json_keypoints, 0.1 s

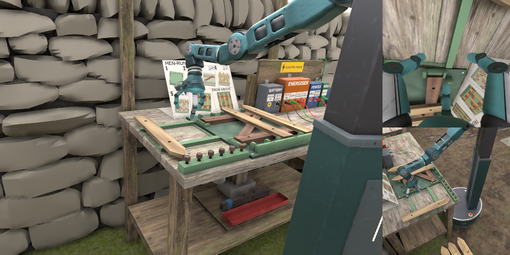R 536 300 75, 20 7 -98, 97 10 20, 95, tips 0 -56 153, 48 28 153, -48 28 153. Base. Camera -528 431 388, 93 -13 -35, -11 -99 6
{"arm": {"points": [512.7, 291.6, 192.4, 480.1, 293.9, 63.4, 592.2, 305.5, 86.6], "thumb": [0.0, -55.6, 152.7], "index": [48.4, 28.0, 152.8], "middle": [-48.5, 28.0, 152.9]}, "base": [0.0, 0.0, 0.000]}

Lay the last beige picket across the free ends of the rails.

{"arm": {"points": [493.7, 320.6, 194.9, 452.4, 334.3, 69.1, 565.0, 314.4, 82.7], "thumb": [0.0, -55.1, 152.7], "index": [48.8, 28.0, 153.1], "middle": [-48.2, 28.2, 152.9]}}
